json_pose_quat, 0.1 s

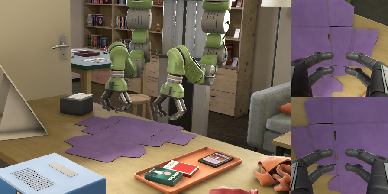R 502 -125 825, 10 -1 -100, 8 100 0, 24, tips 18 -20 131, 18 20 131, -18 20 131, -18 -20 130. L 519 120 834, 9 -12 -99, 9 99 -11, 24, tips 18 20 131, 18 -20 131, -18 -20 131, -18 20 131. Base. Camera 1928 592 1283, -90 -36 -24, -38 92 2
{"right": {"position": [0.502, -0.125, 0.825], "rotation": [0.049, 0.042, 0.998, -0.004], "gripper": 0.024, "thumb": [0.018, -0.020, 0.131], "index": [0.018, 0.020, 0.131], "middle": [-0.018, 0.020, 0.131], "ring": [-0.018, -0.020, 0.130]}, "left": {"position": [0.519, 0.120, 0.834], "rotation": [0.047, 0.043, 0.996, -0.059], "gripper": 0.024, "thumb": [0.018, 0.020, 0.131], "index": [0.018, -0.020, 0.131], "middle": [-0.018, -0.020, 0.131], "ring": [-0.018, 0.020, 0.131]}, "base": [0.000, 0.000, 0.000]}

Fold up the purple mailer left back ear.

{"right": {"position": [0.544, -0.115, 0.808], "rotation": [0.036, 0.042, 0.998, 0.000], "ring": [-0.018, -0.020, 0.131]}, "left": {"position": [0.558, 0.124, 0.821], "rotation": [0.035, 0.041, 0.995, -0.082]}}
